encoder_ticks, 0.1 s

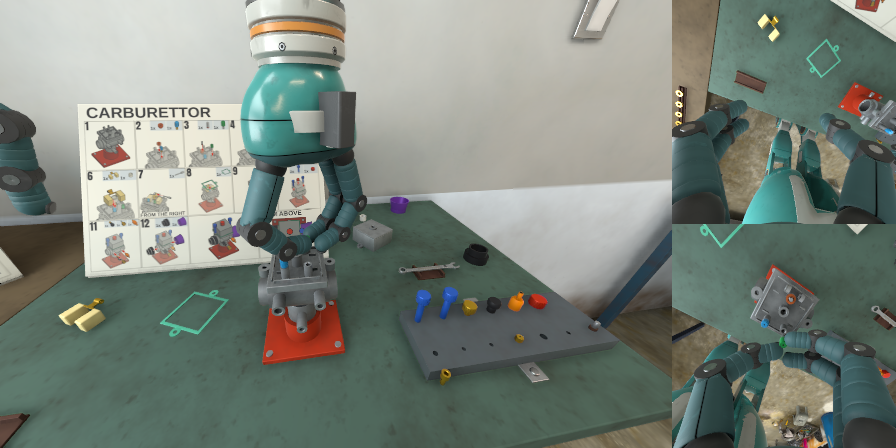R joints 92 38 -75 108 -92 86 -35, 381 -16 154, 0 0 -100, 56 -83 0, 0, tips 0 -10 130, 12 9 131, -12 6 130. L joints 90 79 -71 125 -80 86 -4, 370 236 219, 1 0 -100, 34 -94 0, 80, tips 0 49 146, 12 -48 146, -12 -48 146. Torso joints 480. Base. Head -9 29. Camera 198 -13 281, 87 -13 -48, -15 -99 0
3097,2479,1190,3278,1003,3030,1646,0,0,-10,130,12,9,131,-12,6,130,3066,2950,1239,3471,1133,3022,1999,80,0,49,146,12,-48,146,-12,-48,146,480,0,0,2048,1950,2374

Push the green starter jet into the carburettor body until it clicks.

3094,2477,1189,3276,999,3026,1641,0,0,-8,128,12,7,130,-12,5,130,3066,2951,1239,3471,1133,3022,1999,81,0,49,146,12,-48,146,-12,-48,146,480,0,0,2048,1952,2373
